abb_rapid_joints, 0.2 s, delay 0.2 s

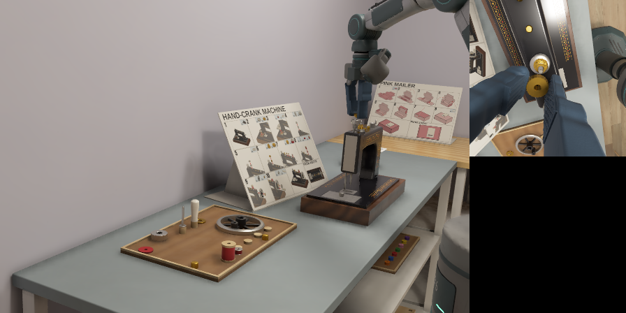R joints 62 31 79 0 75 -96, 309 -522 279, -4 7 -100, -57 82 9, 23. Torso joints 167. Base. Camera 498 1157 521, 10 -97 -23, -99 -11 5
MoveAbsJ [61.8,31.1,79.1,-0.3,74.6,-96.3], vmax, fine, tool0;
g_MoveTo 23.2;
Set_torso [167.2];
Set_base [0.0,0.0,0.0];

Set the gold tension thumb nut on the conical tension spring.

MoveAbsJ [62.1,30.9,79.3,-0.3,74.4,-96.6], vmax, fine, tool0;
g_MoveTo 20.4;
